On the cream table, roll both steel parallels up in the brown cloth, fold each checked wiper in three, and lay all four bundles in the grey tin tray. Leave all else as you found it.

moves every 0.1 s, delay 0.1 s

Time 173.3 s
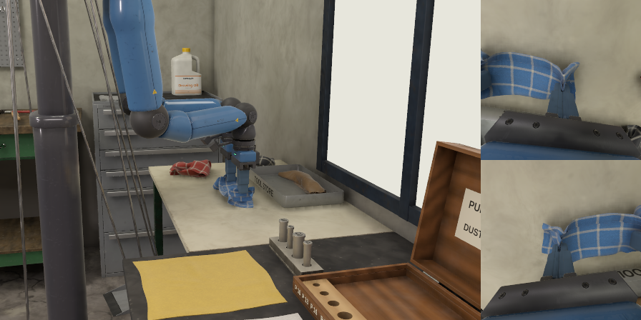C513 R502615629499600500473499596004e442552578 L493615663500600500474500596004e414552674

R506490502 L506490503
R509486503 L508486504
R511483503 L510483504
R511481503499501499500 L511481504
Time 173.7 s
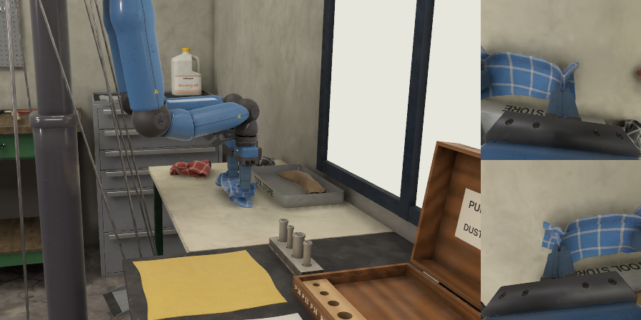C513 R504612630499600500473499596004e443551579 L495612663500600500474500596004e416552674

R512480504 L511480505
R511481504 L511481505
R510483503 L510483504
R508486502 L508486503
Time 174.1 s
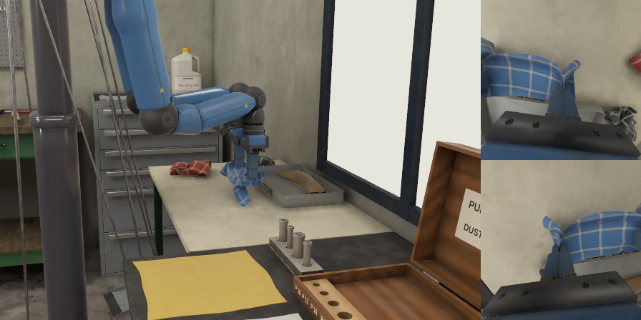C513 R510602631500600500474500597004e447551582 L501602666500600500474500596004e422551674

R506489502 L506489502
R503494501 L503494501
R501498500
hold
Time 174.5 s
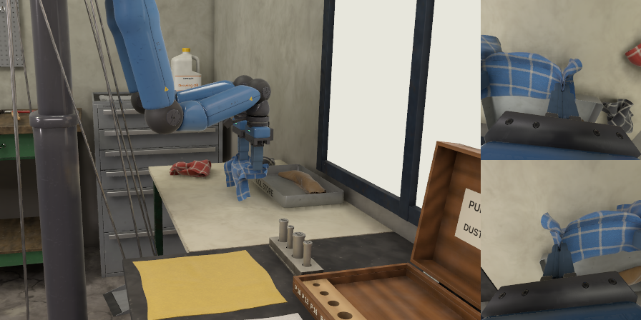C513 R513597632500600500474500597004e450550584 L504597666500600500474500596004e425550674

hold
hold
hold
hold
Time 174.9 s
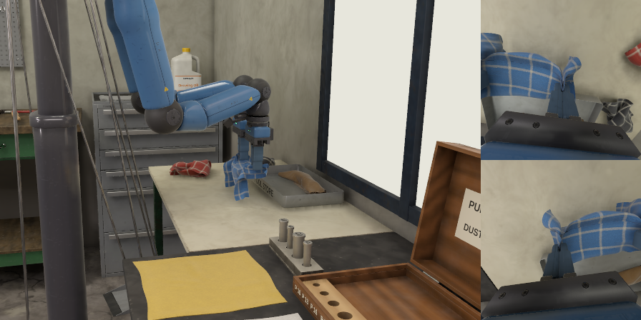C513 R513597632500600500474500597004e450550584 L504597666500600500474500596004e425550674

R507492503501500497500 L507492503501500497500
R514483507502500493500 L514483507502500494500
R520478509503500491500 L520478509503500491500
R524477511503500490500 L524477510504500490500
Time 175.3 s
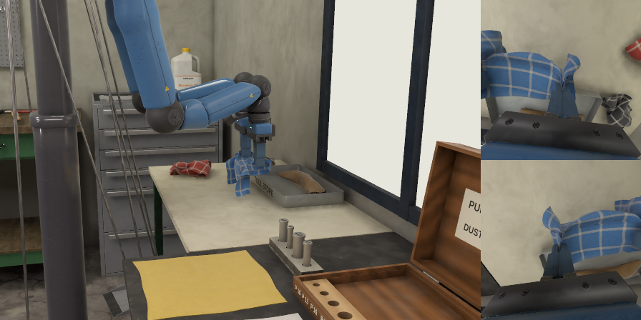C513 R515595633503600501474500597004e451550585 L506595667503600501474500596004e426550674

R527482511503500490500 L526482511503500490500
R529488510503500490500 L529489511503500490500
R533493511503500490500 L533494511503500490500
R536497512503500491500 L536497511503500491500
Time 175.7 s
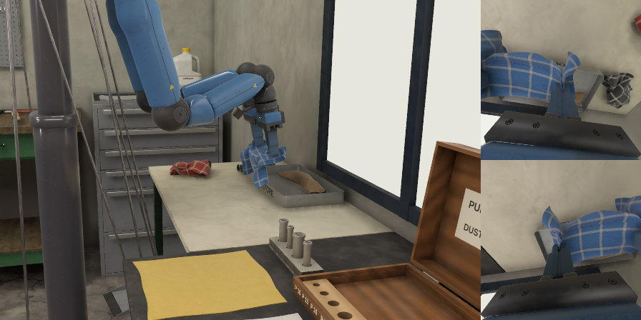C513 R526586637518598505474500597004e455548587 L517586672518598505474500596004e430549674

R539499512503500492500 L539498512503500492500
R540499512503500492500 L540499513503500492500
R538500512502500493500 L538500512502500493500
R535501511502500493500 L535501511502500493500
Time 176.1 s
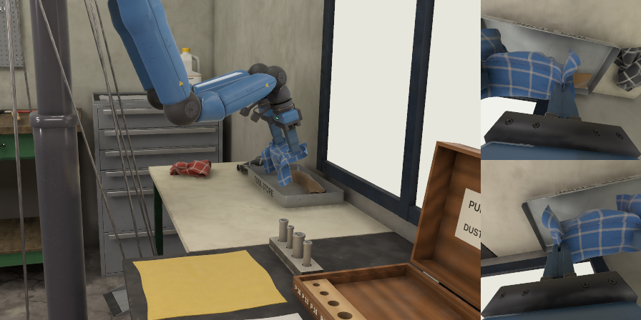C513 R543585642531595509474500597004e462545592 L534585676531595509474500596004e439546674

R533506511502500494500 L533506511502500494500
R531511510502500494500 L531511510502500495500
R523514507 L523514507501500495500
R513515504501500497500 L513515503
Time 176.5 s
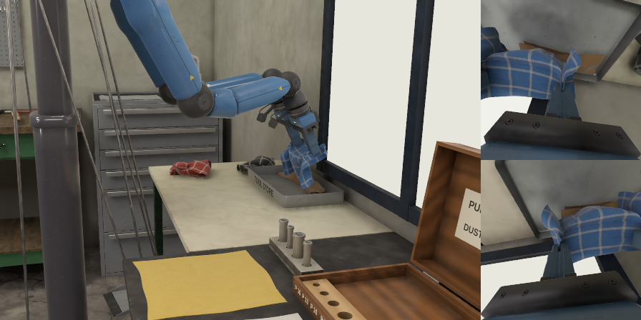C513 R561588647541590511474500597004e470541596 L551588681540591512474499596004e448542675

R504515501500500499500 L504515500
R498515499500500501500 L498515499500500501500
R494514498500500502500 L494515498500500502500
R493513498499500502500 L493513498499500502500
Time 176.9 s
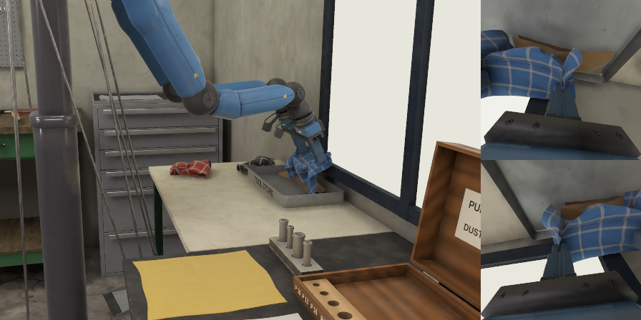C513 R564595648542590511474500597004e472540597 L555595682542590512474500596004e450541675

R492512498499500503500 L492513497499500503500
R491512497499500504500 L491512497498500504500
R490511497498500505500 L490510497498500505500
R490510497498500505500 L490509497499500505500
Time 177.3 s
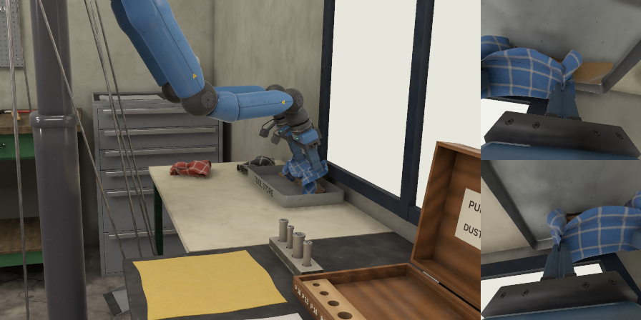C513 R561601647538592511474500597004e472540597 L551601681538592510474500596004e449541675

R491507497499500504500 L491508497499500504500
R493505497499500503500 L493506498499500503500
R496503498 L496503499
R498501500500500501500
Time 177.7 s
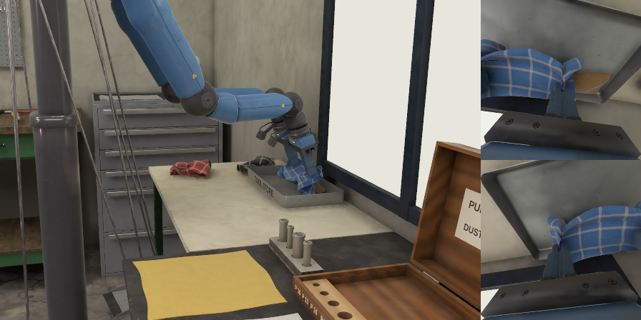C513 R557604646533594509474500597004e472540597 L548604680532594509474500596004e449541675

hold
hold
hold
R498502499500500501500 L497502499499500502500
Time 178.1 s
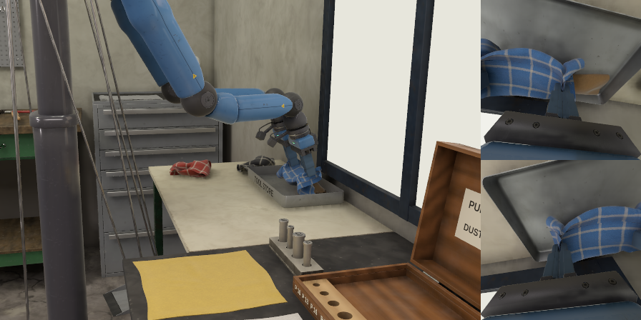C513 R556605646531595509474500597004e472540597 L547605680531595509474500596004e449541675

R495505498499500502500 L494504498499500503500
R492507497499500503500 L492507497499500503500
R490508497499500504500 L490508497499500504500
R490509497498500505500 L489509497499500505500
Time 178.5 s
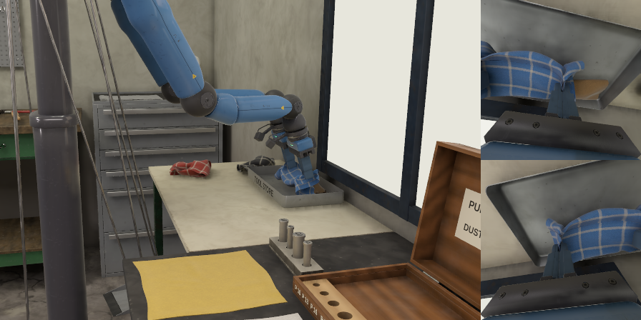C513 R554607645528596508474500596004e471540596 L544607679527596507474500596004e449541675

R489510497498500505500 L489509497498500505500
R489510496498500506500 L489510496498500506500
R488509496498500506500 L488510496498500506500
R488509496498500507500 L488509496498500507500
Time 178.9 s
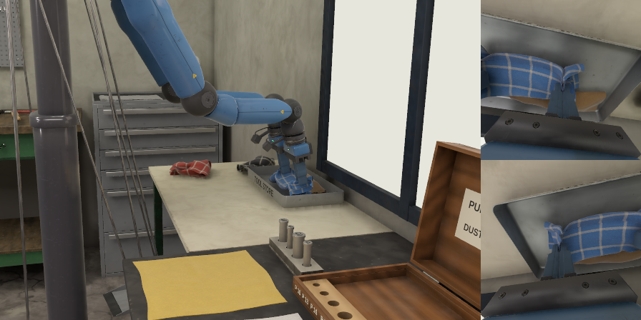C513 R550611644521598505474500596004e472540597 L540611678520598506474500596004e449541675

R487510496498500508500 L487510496497500508500
R489509497498500507500 L489509497498500507500
R491508497498500506500 L491508498498500506500
R494507498498500505500 L494507498498500505500
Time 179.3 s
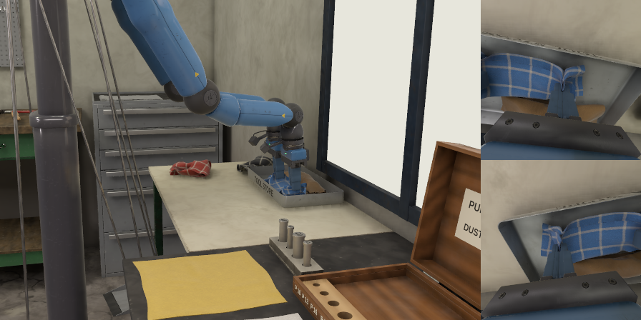C513 R544616642510599503474500597004e473539598 L535616676509600503474500596004e451540675

R496507499499500504500 L496507499499500504500
R497506499499500503500 L497506499499500503500
R498505499499500502500 L498504499499500502500
L499502500
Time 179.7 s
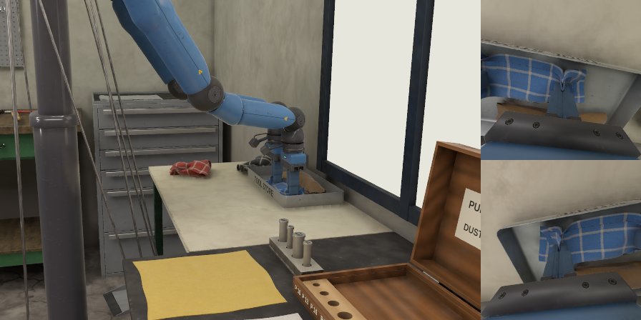C513 R542619641503600501474500597004e476537599 L533619676502600500474500596004e454538676

hold
hold
hold
R500500500500500501500
R500501500 L500502500
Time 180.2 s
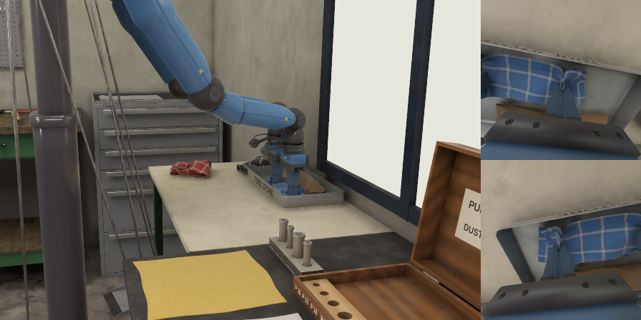C513 R542619642502600501474500597004e477536600 L532619676502600500474500596004e455538676

R499503500 L500503500500500501500
R499504500500500501500 L500504500
R499504500 L500505499500500501500
R500504500499500501500 L500505500
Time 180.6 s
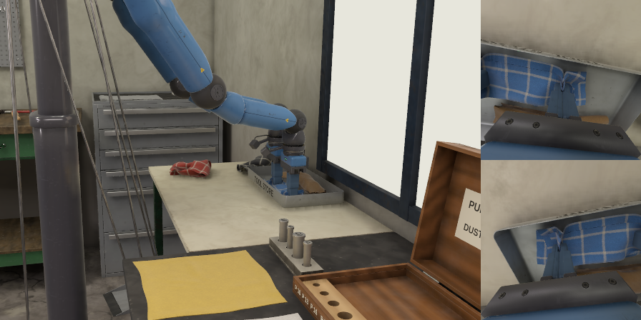C513 R542621642501600501474500597004e478536600 L532621676501600500474500596004e456537676

R500504500 L500504500
R500502500500500501500
R500500500500500500500 L500500500
hold
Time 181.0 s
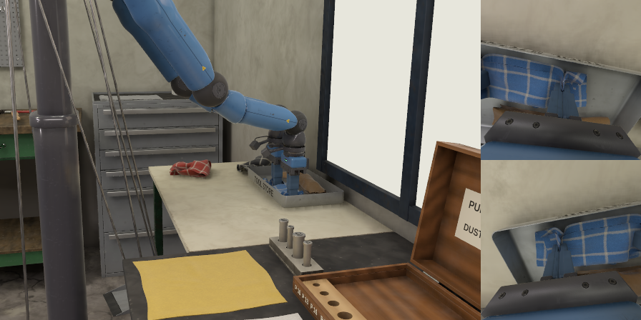C513 R542622641500600500474500597004e479534601 L532621676500600500474500596004e457536676

hold
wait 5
R500501500 L500502501
hold
L500501500
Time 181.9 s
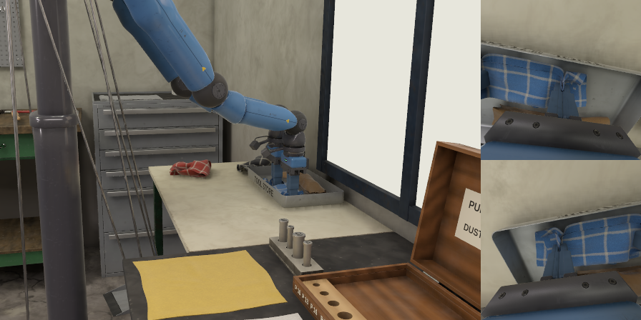C513 R542622641500600500474500597004e479535601 L532621676500600500474500596004e457536676

hold
R500502500500500500510 L500502500500500500510
R500501500500500500506 L500502500500500500506
R500501500
hold
R500501500500500501510 L500501501500500500505
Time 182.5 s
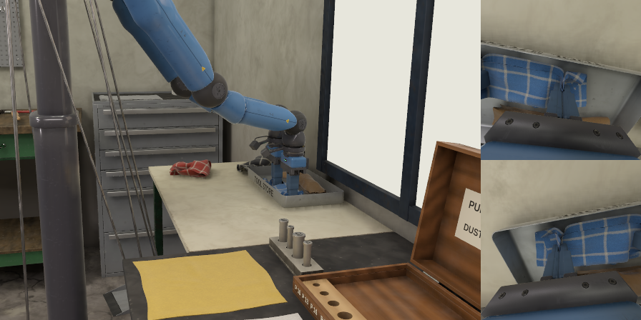C513 R542622641500600500474500597004e479535601 L532621676500600500474500596005e457536676

R500501499
R501501498500500500514 L500501502500500500513
R501501496 L499502504
R501501496500500500506 L499502504500500500506
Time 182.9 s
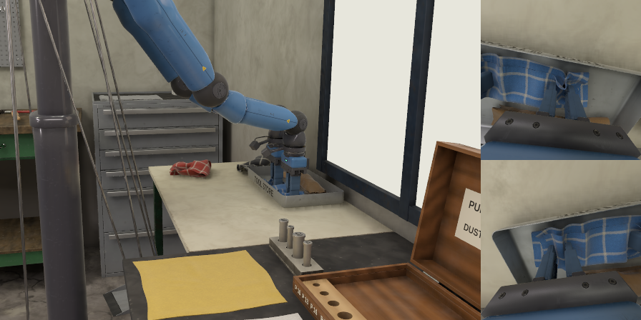C513 R542622641500600500474500596023e479534601 L532622676500600500474500596022e457536676

R501501496 L499501504
R502502496500500500507 L499502504500500500507
R502502496 L498502504
R501502496500500500506 L498502504500500500507
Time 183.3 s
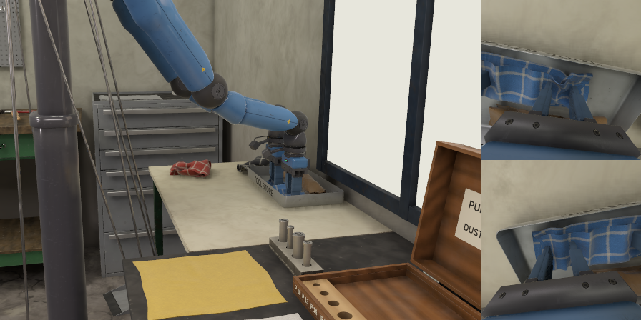C513 R542622640500600500474500596035e479535600 L532622677500600500474500596035e457537676

R501501495 L499502504
R501501495500500500507 L499502504500500500506
R502502495 L498502504
R502501496500500500507 L498503504500500500507
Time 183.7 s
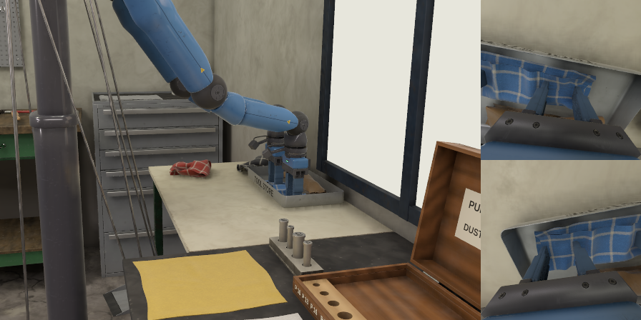C513 R543622638500600500473500596047e478536599 L532622679501600500474500597047e456537677

R501501496 L498503505
R501501496 L498502505
R501501496 L498502505
R501501496 L498503505
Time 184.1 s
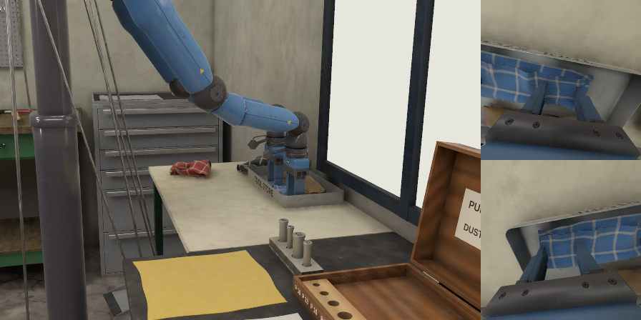C513 R543622637500600500473500596054e478536598 L531622680501600500474500597053e455537677

R501501497
L498502502
hold
hold
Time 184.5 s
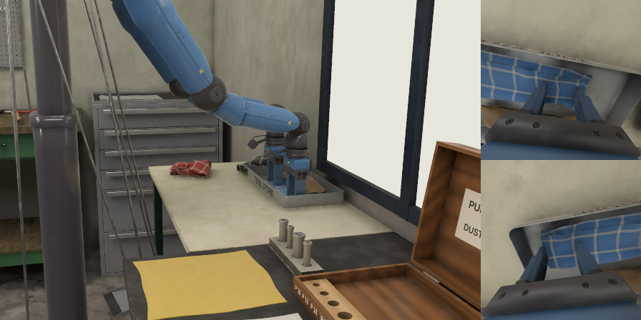C513 R543622635500600500473500596054e478536597 L531622681501600500474500597053e455538678

hold
R500498499 L499499501
R500494499 L499496501500500501500
R501491500 L499492501
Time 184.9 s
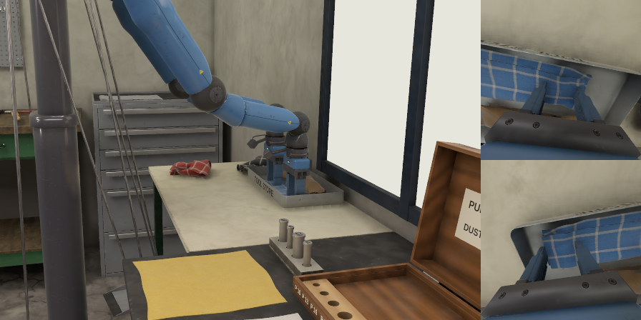C513 R543621635500600500473500596054e478537597 L531621682500600500474500597054e455538678

R500488501 L500487500
R499486500 L499485500
R498484499 L499484501
R496480497500500499500 L496481503500499499500
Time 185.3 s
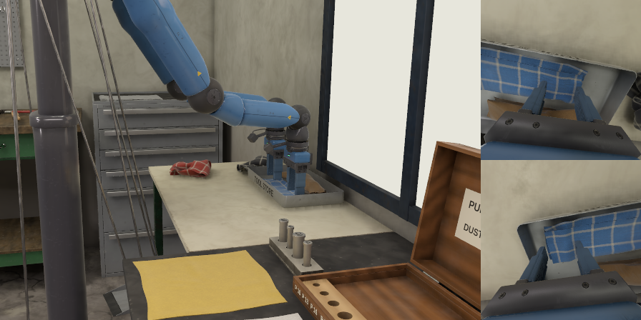C513 R543616635500600500473500596054e476538596 L531616682500600500474500597054e453539678

R493476496500500498500 L492477506500499498500
R489474495501500498500 L490474508501500497500
R488474494501500497500 L489474509501500497500
R490478494501500497500 L489478509501500498500
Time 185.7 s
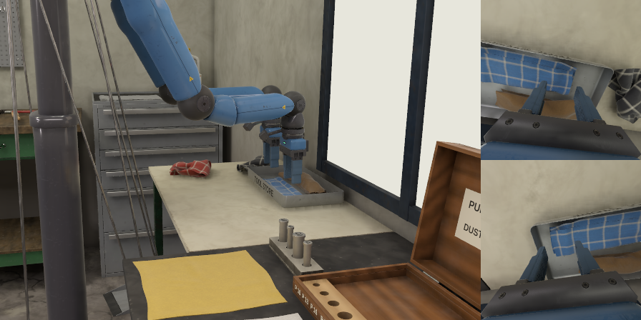C513 R540605634503600501473500596054e470542593 L527605685504600501473500596054e446542678

R493483495500500498500 L492484507501500498500
R497491498500500499500 L497491503
R499498500 L499498501
hold
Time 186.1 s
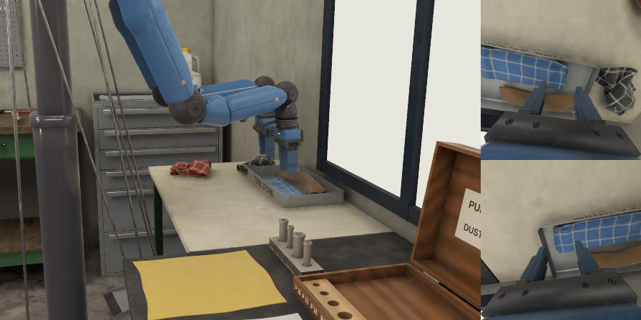C513 R537599632507600502473500596054e465545590 L525599687506600502473500596054e441545679

hold
R496499501500500500486 L495498504500504500486
R491498503 L489497509501508500500
R488497504 L484496513501510500500
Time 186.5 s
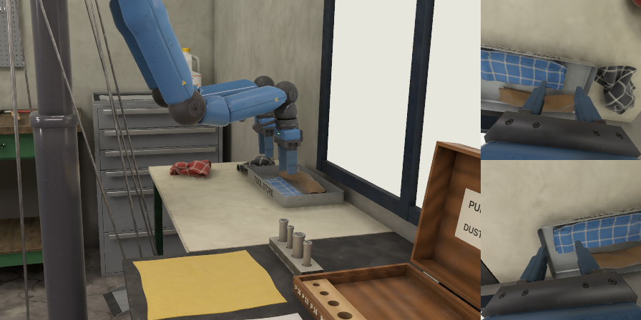C513 R536599632506600502473500596054e464545590 L523599689506600502477500597054e441545679

R487496504 L482496515501512500500
R485496505 L481495517501514501500
R484496506 L479495518501515501500
R483496506 L477494519501515500500
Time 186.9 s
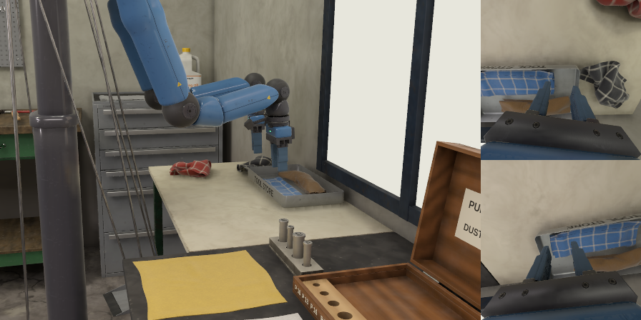C513 R530597635507600502473500596040e461546589 L515597696506600502497498600040e435547681

R482496506 L475494520501516500500
R481495506 L475494521501518501500
R480496507 L474495521502518501500
R481497508 L475495520502518500500
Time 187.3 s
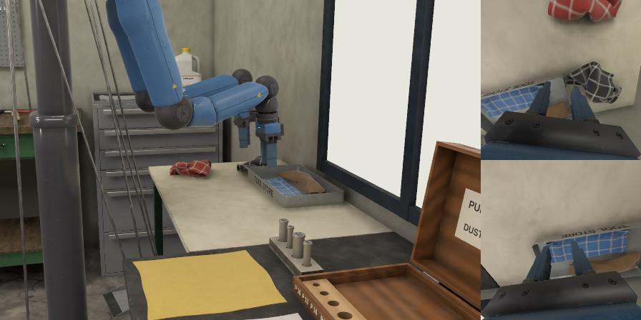C513 R522595638507600502474500596040e456548588 L505594706506600502523497597040e427549682

R481496507 L475496520501518500500
R481497507 L476497519501517501500
R482498508 L477498517502517501500
R483499508 L478499516502517501500
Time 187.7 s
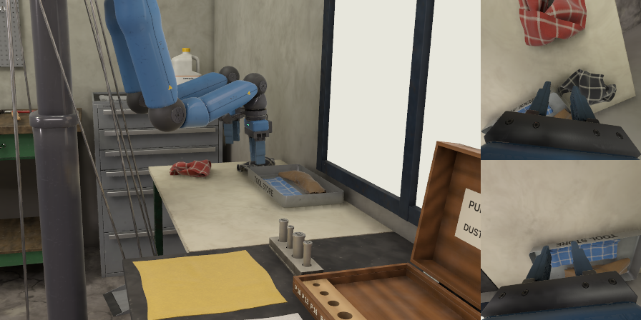C513 R513594642507600502473500596040e452549588 L494592715507600502548495587040e420551682

R484500507 L478500515501516501500
R483500508 L478501514500517501500
R483500509 L477503513500517502500
R482500510 L477503513501518502500
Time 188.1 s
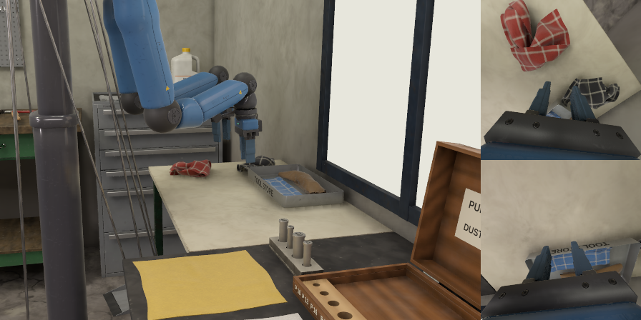C513 R506594646507600502473500596040e449550587 L484593722506600501570495572040e415552681

R482501511 L477504514501519501500
R482501511 L477505514500518501500
R481501511 L476506513500518502500
R482501511 L477506512501518502500
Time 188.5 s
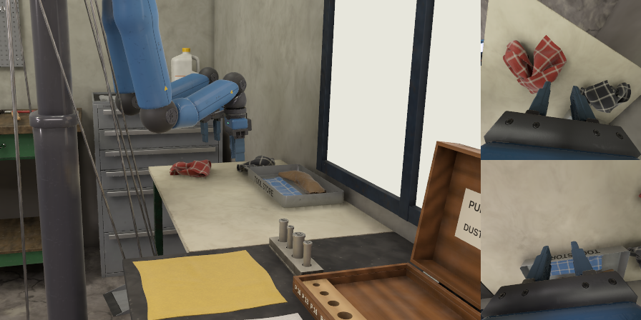C513 R498594651507600502474500596040e447550587 L474595729504600500587496549040e411552680

R483501510 L478506511501518502500
R484501510 L480506511501517502500
R485501509 L481506510500515501500
R487500509 L483505509500513501500
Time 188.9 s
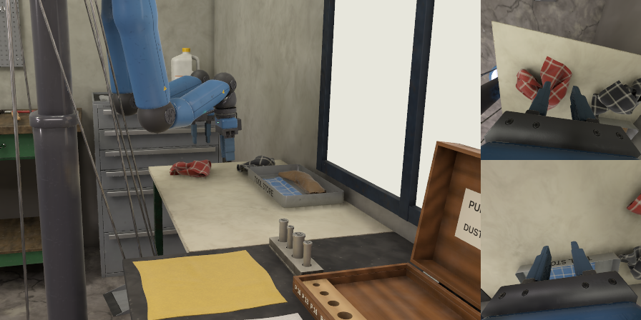C513 R491595656507600502473500596040e445550588 L465598734502600500597498524040e408552678

R489500508 L485504508500512501500
R491500506 L488503506500510501500
R492501504 L491502505501507501500
R496500502 L495501503501504501500
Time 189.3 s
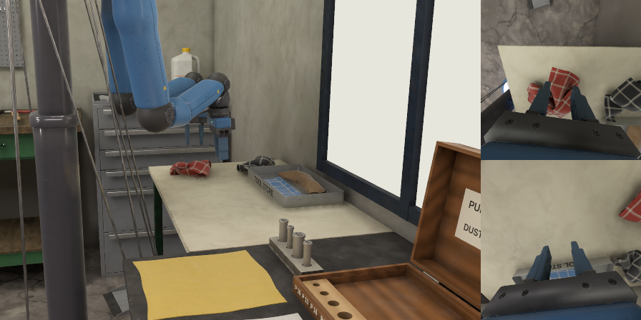C513 R486595659507600502473500596040e444550589 L459600738501600500600499508040e407552677

hold
hold
R500500500
L500501500500500500497
L500508500500501500497
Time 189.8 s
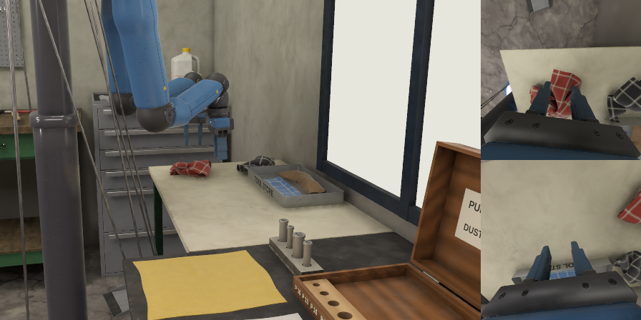C513 R485595660506600502473500596040e444550589 L458600738500600500600500505040e407552677

L501515499
L502521498500502500500
L502526498500503499500
L501527498500503499500
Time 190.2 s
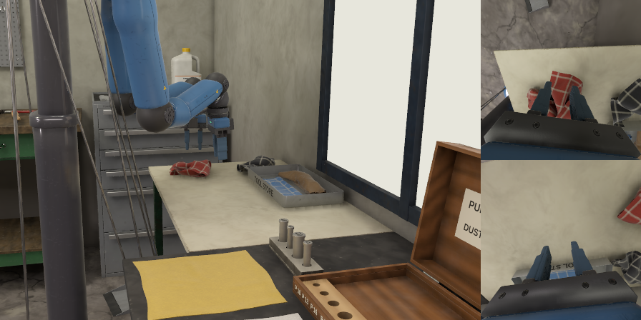C513 R485595660506600502473500596040e444550589 L458606738500600500600500503037e407552677

L501525499500503500500
L501521499
L501516500500501500500
L500512500
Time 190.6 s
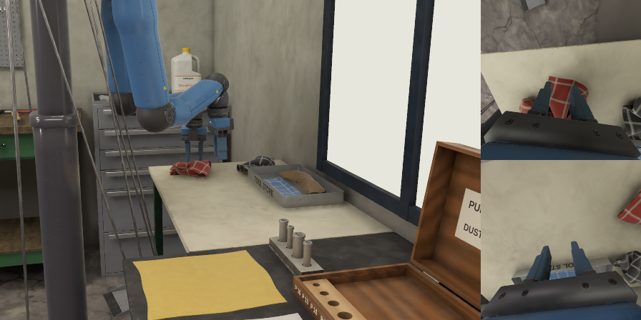C513 R485595660506600502473500596040e444550589 L459617737500600500600500499037e407552677

L500509500
L500507500
L500505500
hold
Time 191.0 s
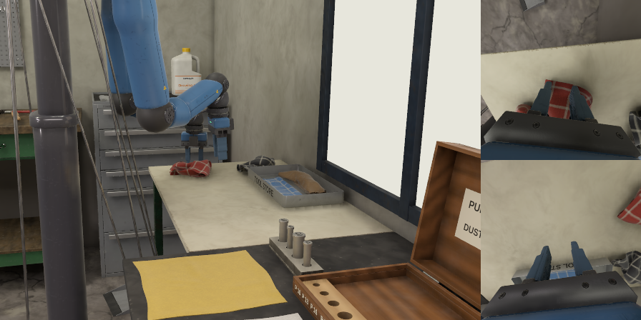C513 R485595660506600502473500596040e444550589 L459622737500600500600500499037e407552677

hold
hold
L500500500
L500501500
L500502500
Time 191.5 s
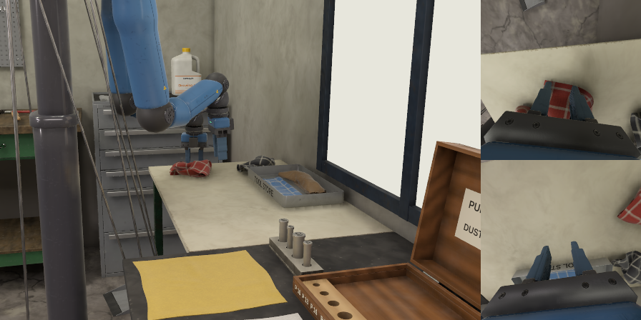C513 R485595660506600502473500596040e444550589 L459623737500600500600500499037e407552677

L500502500
L500503500
hold
hold
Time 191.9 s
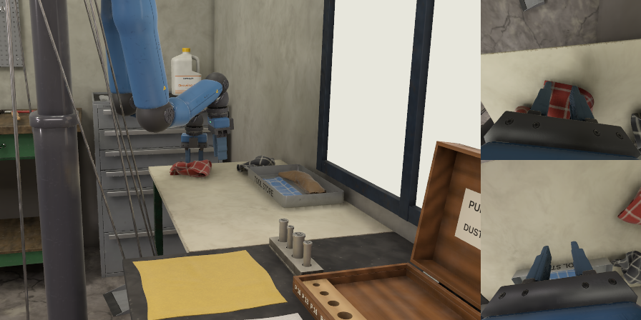C513 R485595659506600502473500596040e444550589 L459623737500600500600500499037e407552678

hold
L500503500500500500497
hold
hold
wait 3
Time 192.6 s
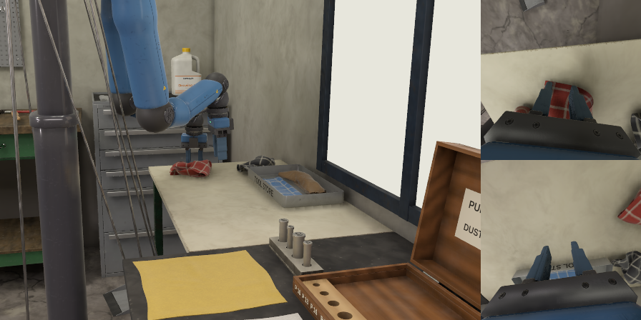C513 R485595659506600502473500596040e444550589 L459623737500600500600500499034e407552678

L500504500500500500497
hold
L500503500500500500496
hold
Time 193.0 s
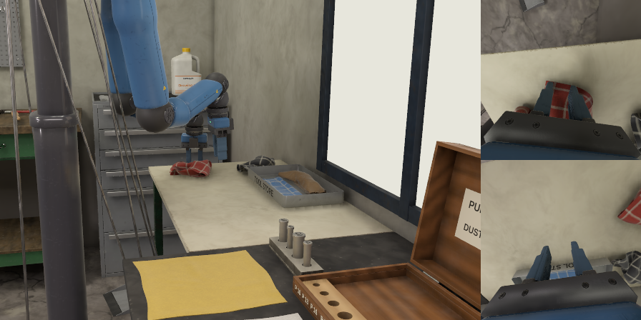C513 R485595659506600502473500596040e444550589 L459623737500600500600500499028e407552678

L501503499499500500497
hold
hold
L500504500
hold
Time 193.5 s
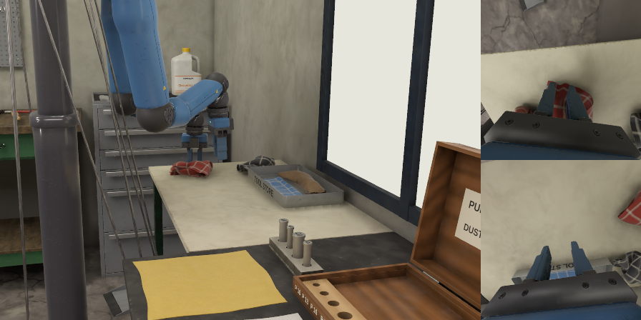C513 R485595660506600502473500596040e444550589 L459623737500600500600500499025e408552678

hold
L500503500500500500496
L501503499
L501504499
hold
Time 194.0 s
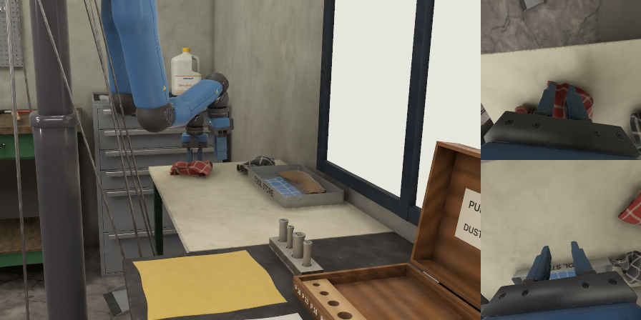C513 R485595659506600502473500596040e444550589 L460623737500600500600500499025e408552678

hold
hold
L500503500500500500496
hold
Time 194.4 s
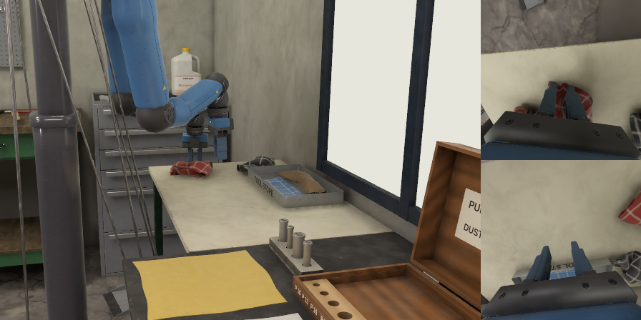C513 R485595659506600502473500596040e444550589 L460623737500600500600500499018e408552678

L500504499
hold
L500504499499500500497
hold
L500504499500500500492
